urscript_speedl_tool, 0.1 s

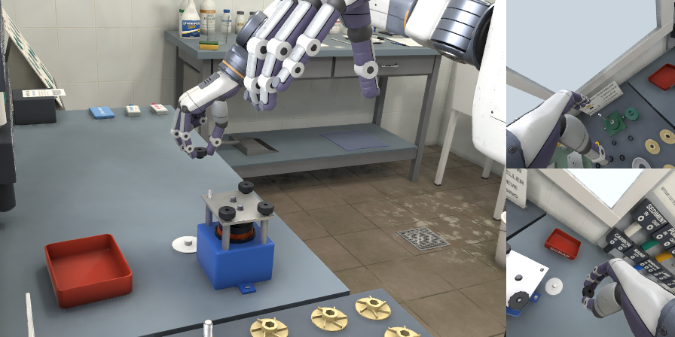R -72 339 901, 0 100 -1, -96 0 -27, 17, tips 14 31 124, 24 62 125, 7 64 125, -10 43 56, -22 42 51. L 64 114 476, 0 100 0, 92 0 39, 96, tips 15 12 123, 21 -106 124, 4 -106 125, -13 -107 122, -28 -104 102. Base. Camera 505, 2 38 92, 100 -6 0

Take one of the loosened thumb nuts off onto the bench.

speedl(in_tool([-0.207, 0.013, 0.067, -0.01, 0.02, 0.67]), a=5) # right
rq_move(251) # right
set_thumb([0.000, 0.000, 0.000]) # right
set_index([0.000, 0.000, 0.000]) # right
set_middle([0.000, 0.000, 0.000]) # right
set_ring([0.000, 0.000, 0.000]) # right
set_little([0.000, 0.000, 0.000]) # right
speedl(in_tool([0.000, 0.000, 0.000, 0.00, 0.00, 0.00]), a=5) # left
rq_move(0) # left
set_thumb([0.000, 0.000, 0.000]) # left
set_index([0.000, 0.000, 0.000]) # left
set_middle([0.000, 0.000, 0.000]) # left
set_ring([0.000, 0.000, 0.000]) # left
set_little([0.000, 0.000, 0.000]) # left
set_base([0.000, 0.000, 0.00])
